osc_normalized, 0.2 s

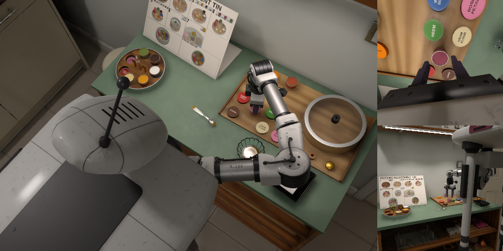R 693 -55 76, 0 0 -100, -90 -43 0, 53. Base. Camera 45 -337 1312, 31 32 -89, 58 -81 -9

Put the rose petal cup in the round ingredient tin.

[-0.001, -0.002, -0.094, 0.000, 0.000, 0.000, 0.04, 0.000, 0.000, 0.000]
